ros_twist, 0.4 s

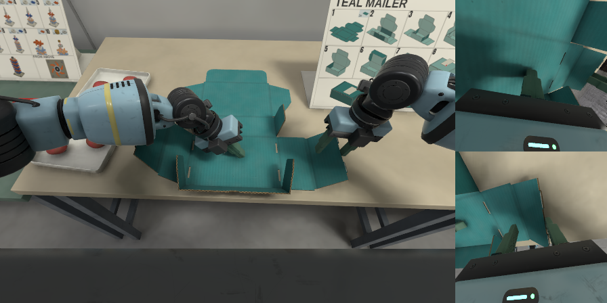R 478 -259 848, 1 12 -99, -5 -99 -12, 56. L 501 -34 795, -2 -58 -81, -4 -81 58, 0. Base. Camera 182 -1 1294, 54 0 -84, 0 -100 0

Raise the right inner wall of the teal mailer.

right_twist: {linear: {x: -0.002, y: -0.091, z: -0.056}, angular: {x: 0.36, y: -0.01, z: 0.00}}
right_gripper: {position: 0.054}
left_twist: {linear: {x: 0.000, y: 0.000, z: 0.000}, angular: {x: 0.00, y: 0.00, z: 0.00}}
left_gripper: {position: 0.000}
cmd_vel: {linear: {x: 0.000, y: 0.001}, angular: {z: 0.002}}
